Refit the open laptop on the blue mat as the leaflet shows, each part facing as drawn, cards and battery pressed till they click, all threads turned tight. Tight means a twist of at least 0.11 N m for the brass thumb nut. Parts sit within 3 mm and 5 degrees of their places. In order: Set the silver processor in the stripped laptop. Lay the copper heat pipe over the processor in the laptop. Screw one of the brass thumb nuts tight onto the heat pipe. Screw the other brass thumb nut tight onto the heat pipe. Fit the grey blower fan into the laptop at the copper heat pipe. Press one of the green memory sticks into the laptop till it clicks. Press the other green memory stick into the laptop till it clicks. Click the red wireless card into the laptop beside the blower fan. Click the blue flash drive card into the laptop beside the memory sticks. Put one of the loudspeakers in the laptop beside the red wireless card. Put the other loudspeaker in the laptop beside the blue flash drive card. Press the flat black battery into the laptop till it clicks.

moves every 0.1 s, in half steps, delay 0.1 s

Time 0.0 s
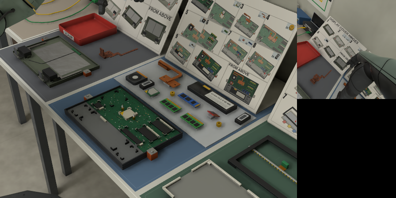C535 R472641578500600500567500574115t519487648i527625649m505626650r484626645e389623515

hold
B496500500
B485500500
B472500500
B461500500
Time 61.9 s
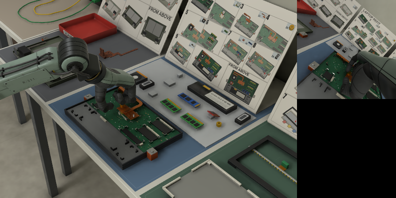C535 R472691507500600500577500564008t522538628i526578631m508552589r486548579e368652477

R539504499500506500500t500499500i496498500
R537502499500482500500t500501499i498500499m500500499r500500499
R528500491500452500500t500499500i498506502m500500501r500500501
R520498492502434500500i498506503m500500501r500500501
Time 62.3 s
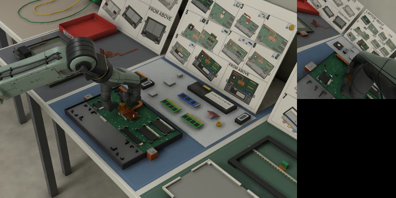C535 R476692508501600499569501572005t522539628i524573629m508552589r486548579e373652477

R506500503502424502500i500502501
R499498508500432500500i500499500
R499498508502462500500
R500498502t500503500i500497500
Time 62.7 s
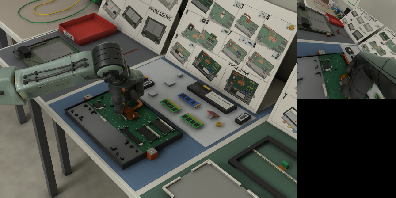C535 R477692509501600500526500597008t522537628i524576631m508552590r486548580e389649477

Rt500505500i501495500
R500500498t500499500i501495500
Ri501495500
R500500500i500495500
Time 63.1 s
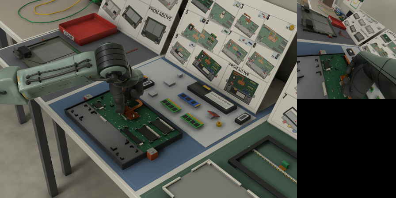C535 R477692509500600500524500597004t522538629i525570631m508552590r486548580e390649477

Ri500498500
Rt501506498i501495497m500500498r500500498
Rt501513495i502489493m500499496r500500496
Rt502519491i503484489
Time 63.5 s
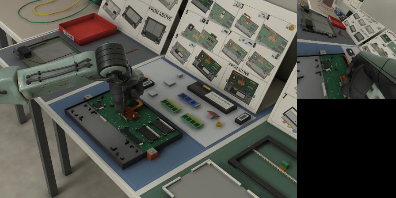C535 R477692509500600500524500597001t522540628i525568630m508552588r486548578e390649477

Rt502516493i503485491m500500496r500500496
R498500500500508500500t501513495i502487493m500500496r500500497
R498502500500524500500t501511495i501488493m500500496r500500497
R498502498498538500500t502513494i502486492m500500496r500501497
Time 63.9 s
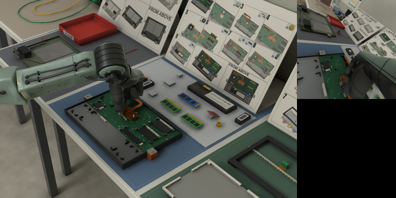C535 R477692509500600500529500596000t522540628i524568631m508552583r487548574e390649477

R498502498500542500500t503515493i503485491m500500496r500501497
R498502498500544500500t504517492i503483490m500500496r500501497
R498502498500544500500t505517491i504483489r500501497
R496502497500544500500m500501498
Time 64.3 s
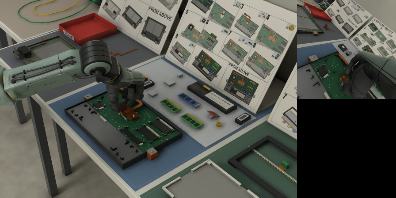C535 R477692508500600500558500582000t520541628i526567631m508552578r486549570e381651477

R496502497500544498500r500501498
R496502497498542498500
R496502497500542500500t506517491m500501499r500502499
R496502499500544500500
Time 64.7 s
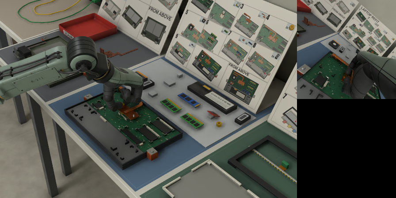C535 R477692508500600500581500559000t520541628i524567630m508553577r486551568e373652477

R496502499500544500500
R494502499500544500500
R494502499498544500500
R494502501498544500500
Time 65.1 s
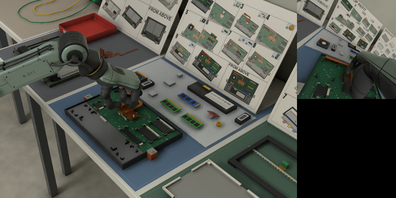C535 R477692508500600500596500529001t520541628i524568631m508554576r486552567e367652477

R494502501500544500500
R494502501500538500500
R494502501500520500500
R496502501
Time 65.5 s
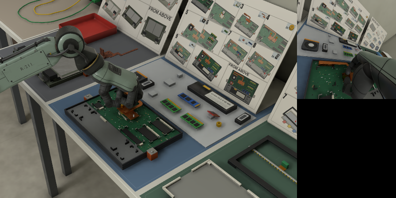C535 R477691507500600500600500501000t518541628i524568631m508554576r486552567e366652477

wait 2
Rt505511495i502489494
Rt501502499i500498499
Rt500499500i500501500
hold
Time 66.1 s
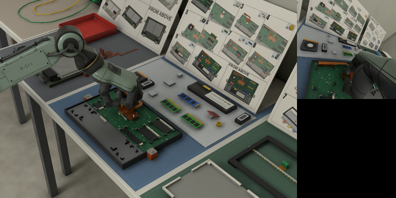C535 R476691507500600500600500500001t518541628i524568631m508554576r486552567e366652477

Rt500498500i500501500
R498502500t500498500
Rt500495500i499504500
Rt500496500
Rt500499500i499504499
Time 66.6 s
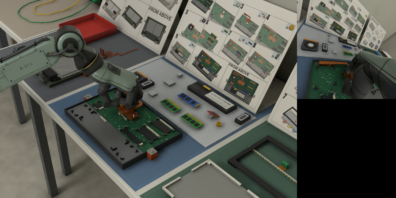C535 R476692508500600500600500500005t518538628i524571631m508554576r486552567e366652477

Rt501501501m500499503r500499502
R500500500500492500500t503501501i500502500m500499507r500497507
R502500500500468500500m500498509r500497508
R504500501500450500500t502500500m500500507r500498508
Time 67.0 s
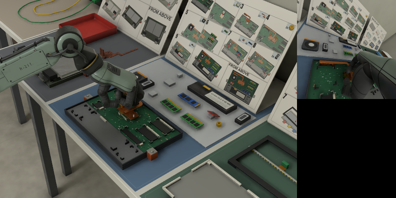C535 R476692508500600500600500503007t519537629i524575630m508553580r486550570e366652477

R504498501500444500500t501500500m500500506r500499505
R504498501500442500500r500500503
R504500501500440498500r500500502
R502500500500452500500
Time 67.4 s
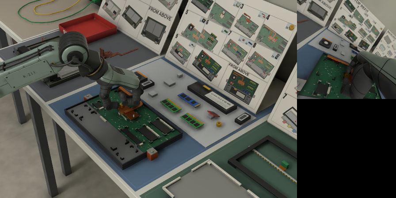C535 R477692508500600499591501542008t521537629i524576631m508552588r487548578e368652477

R502498500502476500500m500501501
Rt501502500i500497500
R500500500500500500500t501504500i501495500m500500501
hold
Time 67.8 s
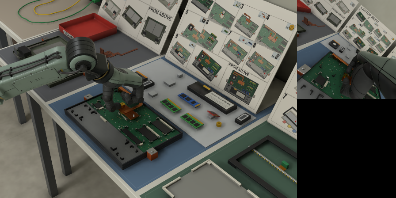C535 R477692508500600500579500562007t522538629i524575631m508553589r487548580e372652477

R500500500t500503500i500495500
Rt500498500i500495500
Ri500498500
Rt501505497i501495497m500500498r500500499
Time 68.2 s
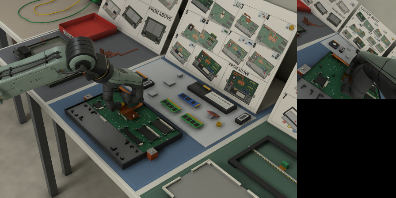C535 R477692508500600500579500562002t522540629i524569631m508552590r487548580e372652477

Rt501512494i502490493m500499496r500500496
R498500500500508500500t501509496i501493495
R498500500500526500500t501508497i502492496m500500496r500500496
R496500497500540500500t502509497i502491496m500500496r500500497
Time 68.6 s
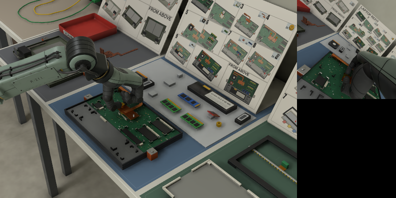C535 R477692508500600500580500560000t522540628i524568630m508551586r487548576e372652477

R496500497500544500500m500500496r500500497
R496502499500542500500t503511495i502488494m500500496r500501497
R496502499500542500500t503513494i502487492m500500496r500501497
R496502499500544500500t504515493i502485491m500500496r500501497
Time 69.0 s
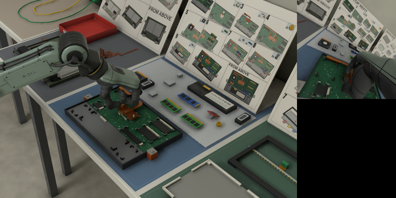C535 R477691508500600500595500532000t520541628i526569631m508552581r487549572e367652477

R496502499500544500500t505516492i502483490m500501497r500501497
R496502499498534500500t506517491m500501498
R496502499498518500500m500502498r500501498
Ri503483489r500502499
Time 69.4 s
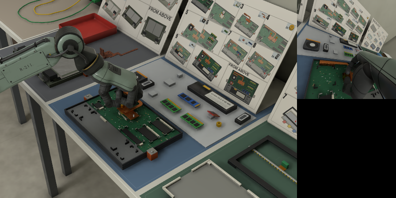C535 R476691508500600500600500502000t518542628i525568631m508553577r486550569e366652477

hold
hold
Rt504510496i502490495
Rt500501500i500499500r500499500
Rt500499500i500501500
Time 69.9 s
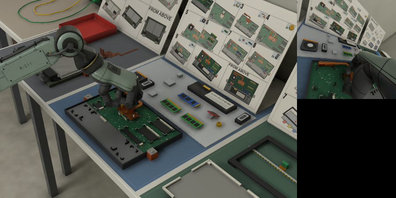C535 R476691507501600500600499500000t518542628i524568630m508554576r486552568e366652477

hold
Rt500498500i500501500
Rt500498500i500501500
Rt500495500i500504500
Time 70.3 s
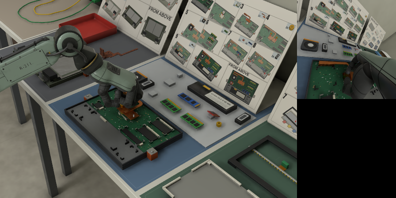C535 R476692508500600500600500500003t518540628i524570631m508554576r486551568e366652477

Rt502496501i499507500m500499506r500498505
Rt503498501m500499507r500499506
Ri499502500m500500507r500499507
Rt502501500m500500507r500499507
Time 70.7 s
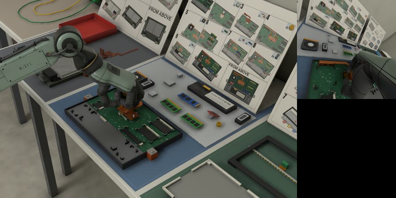C535 R476692507500600500600500500009t521537629i523577631m508553582r487550573e366652477

Ri500499500m500499506
Rm500499505r500499503
hold
Rr500500501
R504490499t500498500i500502500
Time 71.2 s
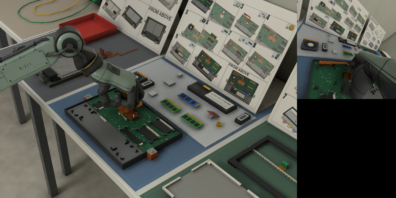C535 R476692507500600500600500500007t522537629i523576631m508552589r487548579e366652477

R513466496500502500500
R534458490500506502500i500501500
R568470482500510502500
R592486477500514500500
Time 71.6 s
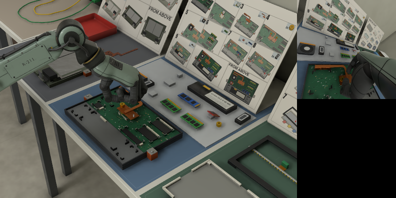C535 R480686506500600500600500498010t522536629i523578631m508552590r487548580e370652478

R599494472500516500500
R599498472500518500500
R599498472500518498500
R599500472498516498500
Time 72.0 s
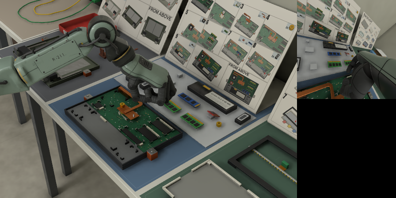C535 R501684501499600500599501486010t522536629i523578631m508552590r487548580e390649482

R599500472498516498500
R599500472498516498500
R599500474500516498500
R595502473500516498500
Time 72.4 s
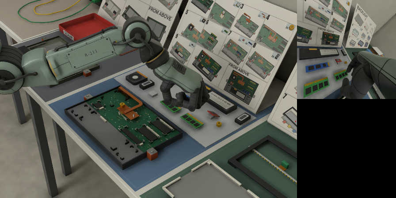C535 R522684495499600500597501474010t522536629i523578631m508552590r487548580e409642484

R586510476498514498500
R573520481498512498500
R547532489499508496500
R522536494
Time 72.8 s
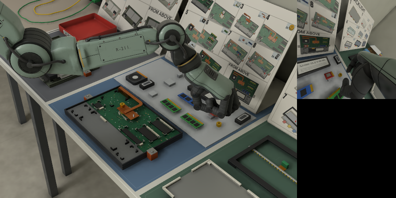C535 R543687489498600500593502463010t522536629i523578631m508552590r487548580e429629485

R505524497
hold
hold
hold
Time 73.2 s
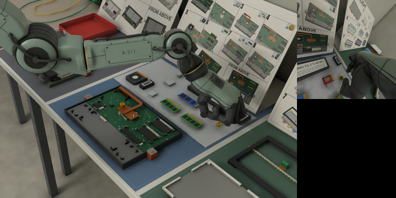C535 R544692489500600500593500462010t522536629i523578631m508552590r487548580e430629485

hold
hold
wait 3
R498504510502502500500
R497506516
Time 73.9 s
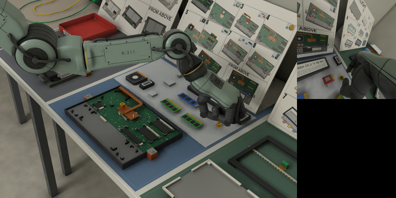C535 R544692489500600500593500462010t522536629i523578631m508552590r487548580e429629485

R498504512
hold
hold
R500500500
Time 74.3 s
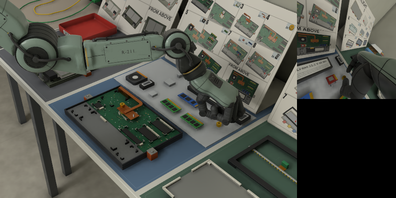C535 R544693491500600500592500462010t522536629i523578631m508552590r487548580e429629486

hold
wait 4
R500512500498500502500
R498524498
R498522498
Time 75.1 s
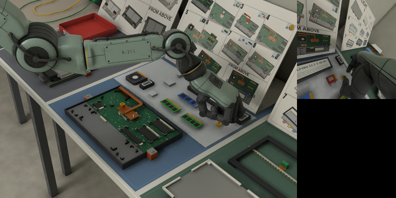C535 R544694491499600500592500462010t522536629i523578631m508552590r487548580e430629486

R500516500
R500510500
R498508500
hold
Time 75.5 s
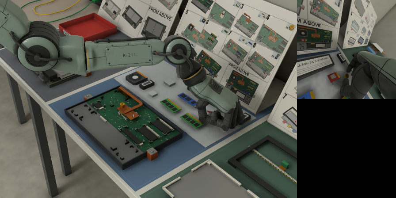C535 R544698491499600499592501462010t522536629i523578631m508552590r487548580e430628486

hold
Rt500502500i500498500
Rt500505500i500495500
hold
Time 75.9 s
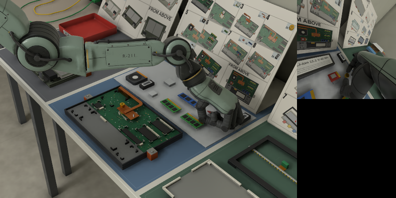C535 R544698491499600499592501462010t522536629i523577631m508552590r487548580e430628486

Ri501495500
Ri501495500
Ri500495500
Rt501498499i500499499
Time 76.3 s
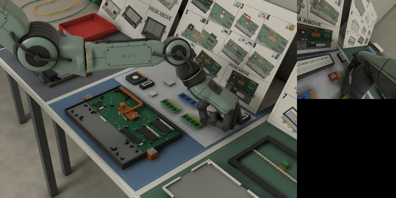C535 R544698491499600499592501462002t522540629i524571631m508552590r487548580e430628486

Rt501501498i500498498m500500498r500500499
Rt501504497i501497497m500499496r500500496
Rt500505498i501496498
Rt500506499i501495499m500500496r500500496
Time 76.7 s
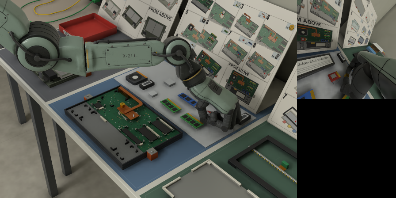C535 R544698491499600499592501462002t523540627i524569630m508552588r487548578e430628486

Rt500505499m500500496r500500497
Ri501495498m500500496r500500497
Rt501505498i501494497m500500496r500501497
Rm500500496r500501497
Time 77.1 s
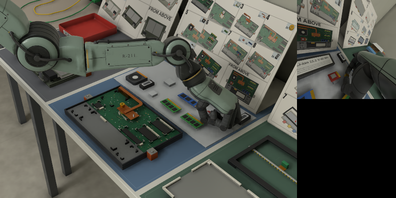C535 R544698491499600499592501462000t522541628i525569631m508551582r487548573e430628486

R500496500
R498482502m500501497r500501497
R491466502500496500500
R473462503500480500500
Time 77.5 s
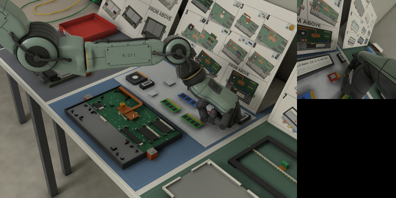C535 R543695491499600500592500462001t522541628i525569631m508552578r487550569e429630486

R457462504500462500500m500502498r500502498
R442474505500454500500
R434486506500450500500
R429496507500448502500
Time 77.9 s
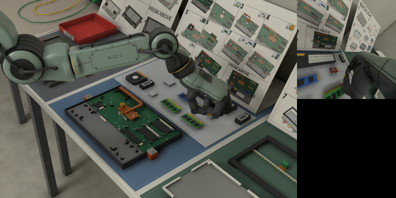C535 R535689492500600499599500485001t522541628i525569631m508554576r486552567e419637483

R429500507502448502500
R429502509502448502500
R429502509502448502500
R429500509502448502500
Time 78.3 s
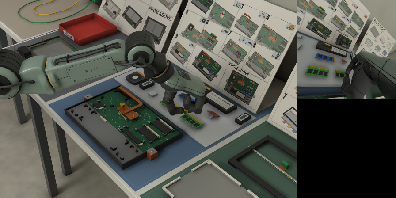C535 R519688494501600499597500524002t522541628i525569631m508554575r486552567e406644479

R428502507502448502500
R429502507502448502500
R429502509500448502500
R429502507500450502500
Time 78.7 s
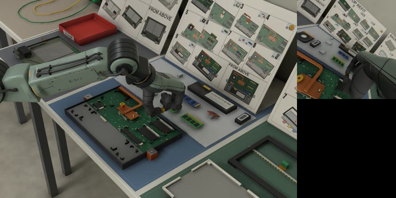C535 R504688495501600499581500559002t522541628i525569631m508554575r486552567e397647476

R429504507502450502500
R438506507502458502500
R452510505501468504500
R473508503499482504500
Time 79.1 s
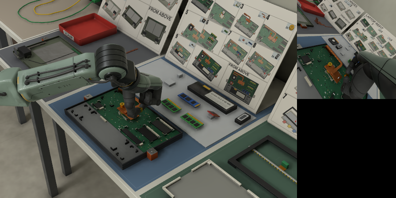C535 R489688497502600499555500584002t522541628i525569631m508554575r486552567e391649475

R489504502500494502500
hold
hold
hold
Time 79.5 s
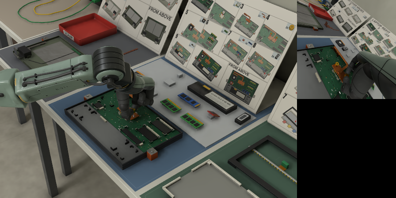C535 R485689497501600499548500588002t522541628i525569631m508554575r486552567e391649475

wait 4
R502502498
R502506498500498500500
R500510498
R500512500
